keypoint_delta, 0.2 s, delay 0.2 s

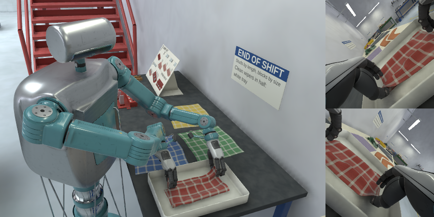R 48 795 787, 8 97 -22, 32 -23 -92, 37, tips 15 21 125, 21 73 126, 4 73 125. L 252 795 858, 8 97 -22, -32 23 92, 37, tips 15 -21 124, 21 -73 125, 4 -73 125. Base. Camera 834, 1 49 87, 100 -2 0

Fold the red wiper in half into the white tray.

R503471494491501525498505505t500493500i500505500m500506500 L502472495491501524499505504t500507500i500494500m500494500 B500500500
